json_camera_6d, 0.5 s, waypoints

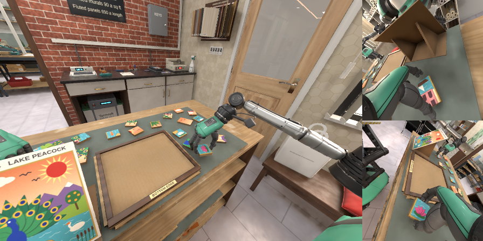R 91 114 494, -5 85 52, -97 8 -24, 52, tips 15 13 125, 23 79 125, 6 80 125, -10 40 61, -21 40 55. L -498 162 363, -8 86 51, -94 -24 26, 96, tips 15 11 123, 24 -104 124, 6 -105 125, -10 -40 66, -21 -39 60. Base. Camera 406, 7 -85 -52
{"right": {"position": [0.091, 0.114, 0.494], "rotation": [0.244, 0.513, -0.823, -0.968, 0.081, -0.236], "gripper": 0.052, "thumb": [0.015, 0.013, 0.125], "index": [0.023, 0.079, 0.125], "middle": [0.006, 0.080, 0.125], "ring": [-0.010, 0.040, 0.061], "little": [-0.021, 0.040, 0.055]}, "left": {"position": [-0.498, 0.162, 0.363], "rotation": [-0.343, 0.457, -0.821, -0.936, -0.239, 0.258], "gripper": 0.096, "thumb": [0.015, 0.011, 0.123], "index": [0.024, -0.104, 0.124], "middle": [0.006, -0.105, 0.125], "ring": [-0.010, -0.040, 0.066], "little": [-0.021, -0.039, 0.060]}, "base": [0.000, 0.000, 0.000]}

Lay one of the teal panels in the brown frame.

{"right": {"position": [-0.027, 0.142, 0.421], "rotation": [-0.287, 0.475, -0.832, -0.956, -0.198, 0.217], "gripper": 0.036, "thumb": [0.016, 0.022, 0.123], "index": [0.024, 0.075, 0.125], "middle": [0.006, 0.077, 0.125], "ring": [-0.010, 0.042, 0.057], "little": [-0.021, 0.040, 0.053]}, "left": {"position": [-0.498, 0.162, 0.362], "rotation": [-0.343, 0.457, -0.820, -0.936, -0.239, 0.258], "gripper": 0.096, "thumb": [0.015, 0.011, 0.124], "index": [0.024, -0.104, 0.124], "middle": [0.006, -0.105, 0.125], "ring": [-0.010, -0.040, 0.066], "little": [-0.021, -0.039, 0.059]}, "base": [0.000, 0.000, 0.000]}
